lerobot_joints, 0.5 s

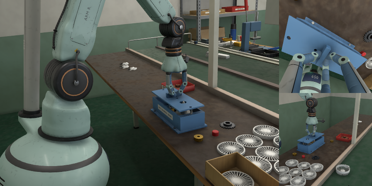R joints 2 7 121 -1 41 104, 367 -20 104, -1 -2 -100, -26 -97 2, 6, tips 0 -20 146, 5 3 146, -5 4 145. Torso joints 155. Camera -306 -776 466, 53 78 -33, 82 -58 -7
{"j1.pos": 2.2, "j2.pos": 7.0, "j3.pos": 121.4, "j4.pos": -1.4, "j5.pos": 40.6, "j6.pos": 104.0, "grip.pos": 4, "thumb_x.pos": 0.0, "thumb_y.pos": -20.2, "thumb_z.pos": 145.5, "index_x.pos": 5.0, "index_y.pos": 3.4, "index_z.pos": 145.6, "middle_x.pos": -4.9, "middle_y.pos": 3.5, "middle_z.pos": 145.3, "t1.pos": 154.7}

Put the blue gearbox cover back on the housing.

{"j1.pos": 2.0, "j2.pos": 8.7, "j3.pos": 121.6, "j4.pos": -1.7, "j5.pos": 38.9, "j6.pos": 104.4, "grip.pos": 18, "thumb_x.pos": 0.0, "thumb_y.pos": 4.8, "thumb_z.pos": 131.3, "index_x.pos": -23.7, "index_y.pos": -14.2, "index_z.pos": 118.1, "middle_x.pos": 24.2, "middle_y.pos": -14.3, "middle_z.pos": 117.7, "t1.pos": 154.8}
